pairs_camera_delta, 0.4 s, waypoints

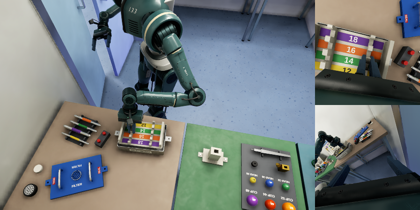R -359 -367 1268, -5 98 -21, -88 5 47, 110. L -128 127 998, -3 80 61, -99 -10 9, 11. Base. Camera 1840, -3 -55 -83

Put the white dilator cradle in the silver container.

R: position x=+0 y=+0 z=+0 | L: position x=+1 y=+22 z=+30 rotation rx=+0.2 ry=+0.3 rz=-0.5 grip=-11 | base forward=+0 left=+0 turn_left=+0.0
